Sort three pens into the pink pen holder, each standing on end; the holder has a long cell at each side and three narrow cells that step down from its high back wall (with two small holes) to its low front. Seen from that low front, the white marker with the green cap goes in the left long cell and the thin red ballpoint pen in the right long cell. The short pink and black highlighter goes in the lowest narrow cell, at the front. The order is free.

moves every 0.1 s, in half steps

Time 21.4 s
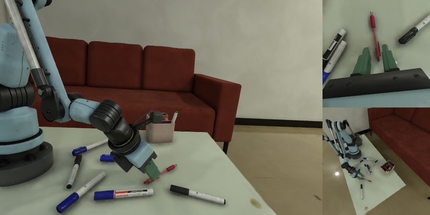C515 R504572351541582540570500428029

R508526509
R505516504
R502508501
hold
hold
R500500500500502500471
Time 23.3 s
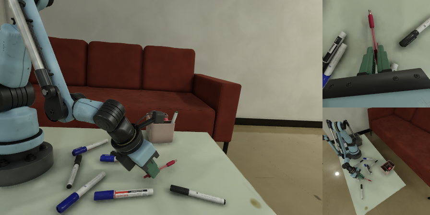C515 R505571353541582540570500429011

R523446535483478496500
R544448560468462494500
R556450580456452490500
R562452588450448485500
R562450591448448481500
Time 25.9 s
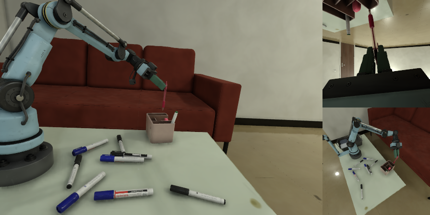C515 R511528442577557470527514595011

R503518500
R503532500
R503546500
R500554500
R501556498
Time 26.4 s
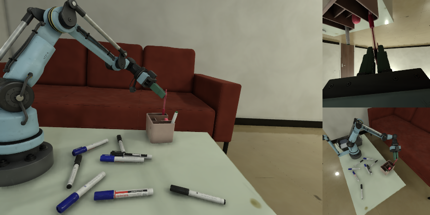C515 R512537442577557470527514595011

R501556498
R503556500
R502550501
R500540500
R500528500
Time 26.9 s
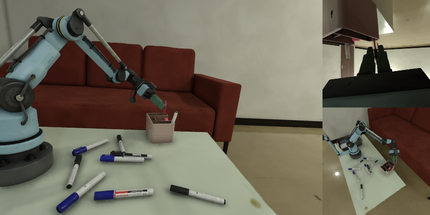C515 R512551442577557470527514595011

R500518500
R500508500
hold
hold
R500500500500500500515
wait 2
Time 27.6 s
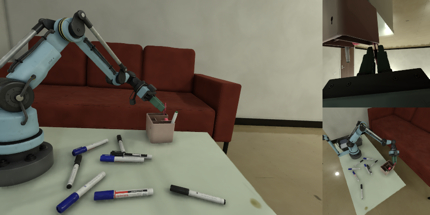C515 R512553442577557470527514595017

hold
hold
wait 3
R493490502
R484478507
R473458511
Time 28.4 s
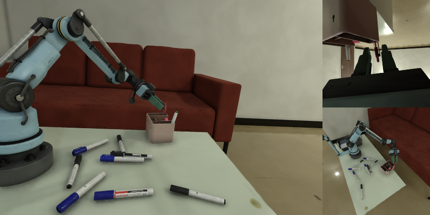C515 R511551442577557470527514595026

R466440513500500500540
R463432513500500500540
R467432512500500500540
R478450508498500499540
R489468504500500497540
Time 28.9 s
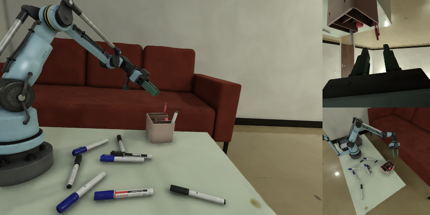C515 R503535445577557470527514595040

R496484502501500498540
R500494500500500500539
hold
hold
hold
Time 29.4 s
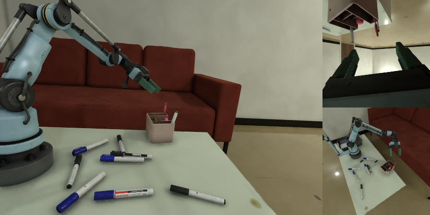C515 R502533445577556470527514595093

hold
hold
hold
hold
hold
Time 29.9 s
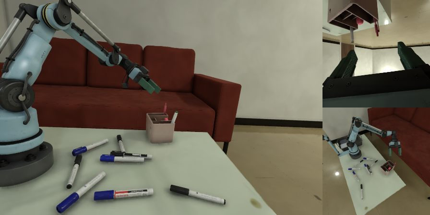C515 R502533445577556470527514595094

hold
hold
hold
hold
hold
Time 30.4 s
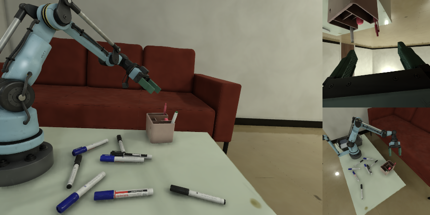C515 R502533445577556470527514595094

done
